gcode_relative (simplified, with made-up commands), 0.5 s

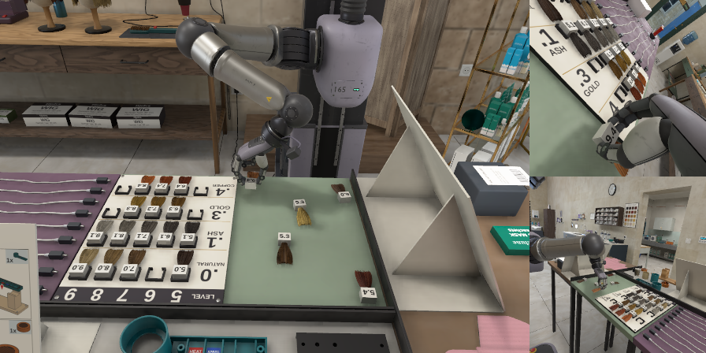R 386 -257 910, 0 0 -100, -5 -100 0, 23, tips 13 21 104, 20 57 105, 5 56 105, -8 34 50. Base. Camera 1108 -225 1433, -82 0 -58, -1 100 1

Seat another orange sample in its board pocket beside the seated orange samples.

G91 G1 X-0.8 Y-125.8 Z11.6 A0.4 B0.4 C2.0 S7.8
